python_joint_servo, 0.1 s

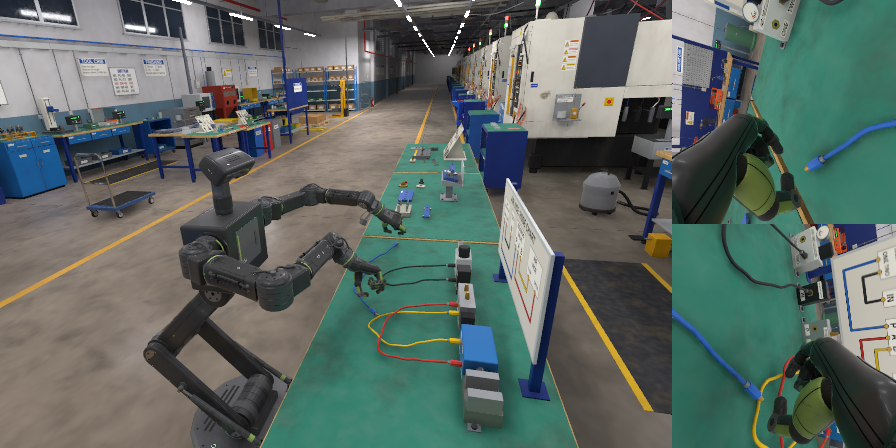R joints 88 23 -88 103 43 -82 35, 551 -47 63, 30 -41 -86, 80 59 0, 14, tips 17 26 107, 17 68 108, 6 44 74, -10 40 66, -22 39 60. L joints 82 71 -79 92 54 -60 6, 562 491 62, 11 49 -87, -97 22 0, 14, tips 17 -26 106, 17 -68 108, 7 -44 74, -10 -40 66, -21 -39 60. Torso joints 340. Base. Camera 737 -1126 743, -25 90 -36, 97 25 -5
right.servo_j([1.542, 0.407, -1.530, 1.789, 0.756, -1.423, 0.613])
right.gripper.move(0.014)
right.move_thumb(0.017, 0.026, 0.107)
right.move_index(0.017, 0.068, 0.108)
right.move_middle(0.006, 0.044, 0.074)
right.move_ring(-0.010, 0.040, 0.066)
right.move_little(-0.022, 0.039, 0.060)
left.servo_j([1.430, 1.247, -1.381, 1.608, 0.945, -1.043, 0.096])
left.gripper.move(0.014)
left.move_thumb(0.017, -0.026, 0.106)
left.move_index(0.017, -0.068, 0.108)
left.move_middle(0.007, -0.044, 0.074)
left.move_ring(-0.010, -0.040, 0.066)
left.move_little(-0.021, -0.039, 0.060)
torso.move(0.340)
base.move(0.000, 0.000, 0.000)

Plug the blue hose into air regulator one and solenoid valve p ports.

right.servo_j([1.480, 0.407, -1.562, 1.785, 0.683, -1.390, 0.642])
right.gripper.move(0.015)
right.move_thumb(0.017, 0.026, 0.106)
right.move_index(0.017, 0.068, 0.107)
right.move_middle(0.006, 0.043, 0.074)
right.move_little(-0.021, 0.039, 0.060)
left.servo_j([1.358, 1.276, -1.398, 1.587, 1.005, -0.875, -0.036])
left.gripper.move(0.015)
left.move_index(0.018, -0.067, 0.108)
left.move_middle(0.007, -0.044, 0.073)
